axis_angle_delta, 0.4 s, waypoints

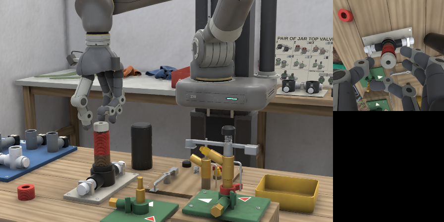R 590 -135 183, 0 0 -100, -96 29 0, 61, tips 0 -43 176, 30 32 178, 0 41 178, -30 -26 143. Camera 1680 459 456, -91 -35 -21, -36 93 -1

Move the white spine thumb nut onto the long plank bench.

position: 0.0 0.0 -0.6; rotation: 0.00 0.00 -1.00 47.7; gripper: 6.1; thumb: 0.0 0.0 0.0; index: 0.0 0.0 0.1; middle: 0.0 0.0 0.0; ring: 0.0 -0.1 -0.8
